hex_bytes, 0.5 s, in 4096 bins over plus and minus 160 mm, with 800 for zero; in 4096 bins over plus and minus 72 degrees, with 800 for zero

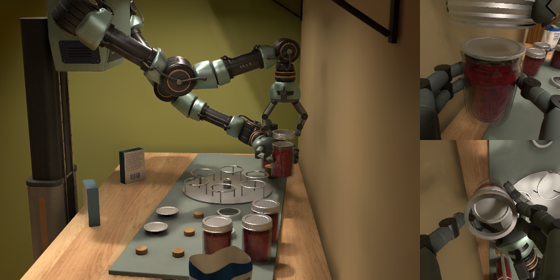R 215 350 1601, 0 100 0, -99 0 12, 64, tips 0 -40 145, 12 40 146, -12 41 147. L 213 434 1602, 34 12 -93, -94 0 -34, 61, tips 0 40 145, 12 -38 147, -12 -39 146. Base. Camera 587, 0 23 97, 100 1 0

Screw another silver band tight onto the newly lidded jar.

8098028758068047FB9C4800800800800800800800800800800800800800800800A1A800800800800800800800800800800800800
